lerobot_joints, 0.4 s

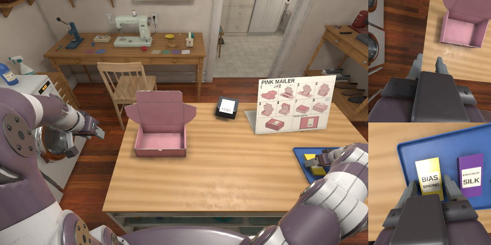R joints 54 71 11 45 24 43 -71, 461 -631 884, 34 0 -94, 1 -100 0, 72. L joints 26 -4 23 109 22 33 -44, 427 317 1150, 40 -3 -92, -3 -100 2, 36. Torso joints 774. Base. Head 0 47. Camera 22 -2 1650, 68 0 -73, 0 -100 0
{"right_j1.pos": 53.8, "right_j2.pos": 71.4, "right_j3.pos": 11.3, "right_j4.pos": 45.2, "right_j5.pos": 24.3, "right_j6.pos": 42.6, "right_j7.pos": -71.0, "right_grip.pos": 77, "left_j1.pos": 26.1, "left_j2.pos": -4.1, "left_j3.pos": 23.1, "left_j4.pos": 109.1, "left_j5.pos": 21.6, "left_j6.pos": 33.0, "left_j7.pos": -43.6, "left_grip.pos": 38, "t1.pos": 774.0, "forward.pos": 0.0, "left.pos": 0.0, "turn_left.pos": 0.0, "pan.pos": 0.0, "tilt.pos": 47.0}

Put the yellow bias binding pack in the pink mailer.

{"right_j1.pos": 53.7, "right_j2.pos": 71.5, "right_j3.pos": 11.2, "right_j4.pos": 45.1, "right_j5.pos": 24.3, "right_j6.pos": 42.6, "right_j7.pos": -70.6, "right_grip.pos": 45, "left_j1.pos": 26.0, "left_j2.pos": -4.0, "left_j3.pos": 23.1, "left_j4.pos": 109.0, "left_j5.pos": 21.5, "left_j6.pos": 33.0, "left_j7.pos": -43.4, "left_grip.pos": 38, "t1.pos": 774.0, "forward.pos": 0.0, "left.pos": 0.0, "turn_left.pos": 0.0, "pan.pos": 0.0, "tilt.pos": 47.0}
